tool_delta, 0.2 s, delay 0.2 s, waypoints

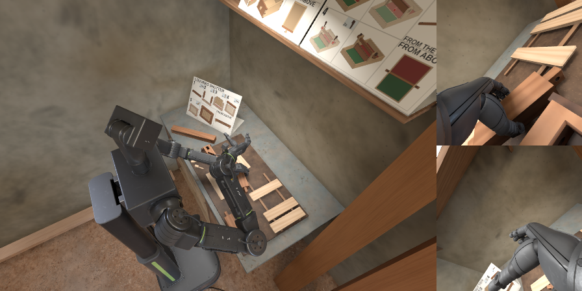R 39 768 668, -15 7 99, 96 26 13, 81, tips 13 -10 103, 18 89 104, 3 90 105, -11 90 102, -24 88 86. L 74 1233 739, 6 100 2, -97 7 -25, 50, tips 13 -6 104, 18 -70 106, 3 -68 105, -10 -69 102, -23 -70 92. Base. Camera 1278, -4 78 62, 100 5 0

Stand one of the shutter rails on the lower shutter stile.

R500500501 L500500500500500500493t500501500i500508500m500508500r500508500l500508500 B500500500
